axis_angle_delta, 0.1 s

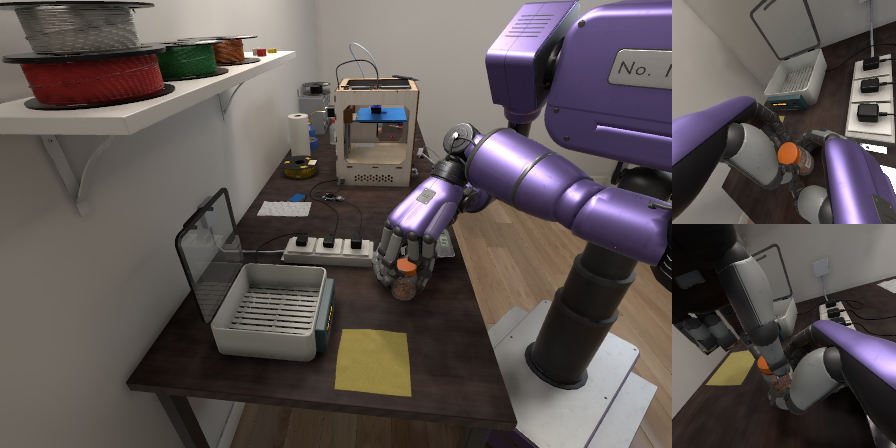R 540 -329 779, 63 52 -58, 64 -77 0, 58, tips 27 39 217, 42 123 219, 11 123 219, -17 75 98, -39 73 89. L 545 -325 851, -1 0 -100, -100 0 1, 53, tips 28 -41 218, 42 -120 220, 11 -120 220, -18 -75 98, -39 -73 89. Camera 1119 126 1420, -51 -68 -53, -79 62 -3

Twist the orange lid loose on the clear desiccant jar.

right position: 0.0 0.0 0.0; rotation: 0.22 0.70 0.68 0.1; gripper: 4.4; thumb: 0.3 3.6 -0.9; index: -0.2 -1.8 -0.4; middle: -0.1 -1.7 -0.5; ring: 0.0 0.0 0.0; little: 0.1 0.0 0.1
left position: 0.1 0.0 0.0; rotation: -0.16 -0.16 -0.97 2.1; gripper: 6.4; thumb: -0.1 0.8 0.0; index: -0.1 -0.9 0.0; middle: 0.0 -0.9 0.0; ring: 0.0 0.1 0.3; little: 0.1 0.1 0.3
